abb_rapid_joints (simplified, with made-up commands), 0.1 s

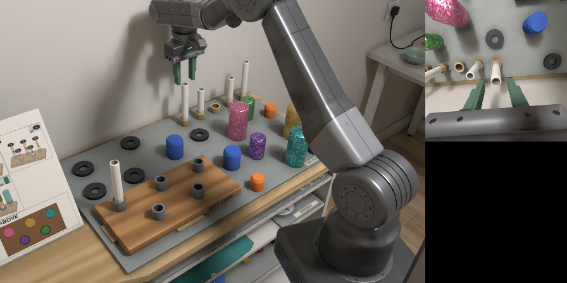R joints -22 57 48 0 74 2, 707 187 178, 0 0 -100, -35 94 0, 41. Torso joints 532. Base. Camera -401 497 839, 74 -27 -62, -32 -95 3
MoveAbsJ [-21.7,57.3,48.2,-0.2,74.5,1.5], v10, fine, tool0;
g_MoveTo 40.9;
Set_torso [531.9];
Set_base [0.0,0.0,0.0];

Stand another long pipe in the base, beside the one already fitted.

MoveAbsJ [-21.7,59.1,49.6,-0.2,71.2,1.5], v200, fine, tool0;
Set_base [0.1,-0.2,0.0];
